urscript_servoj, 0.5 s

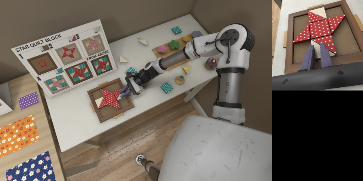R joints -8 120 -138 115 -146 -28 48, 420 425 34, -56 55 -62, 70 72 0, 14. Torso joints 613. Base. Camera 143 273 814, 38 10 -92, 32 -95 3
servoj([-0.1482, 2.0877, -2.4004, 2.0008, -2.5494, -0.4837, 0.8414])
rq_move(223)
set_torso([0.613])
set_base([0.000, 0.000, 0.0000])

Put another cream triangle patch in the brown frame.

servoj([-0.1021, 2.1611, -2.3670, 1.9955, -2.4548, -0.4162, 0.9237])
rq_move(132)
set_base([0.000, 0.000, 0.0002])
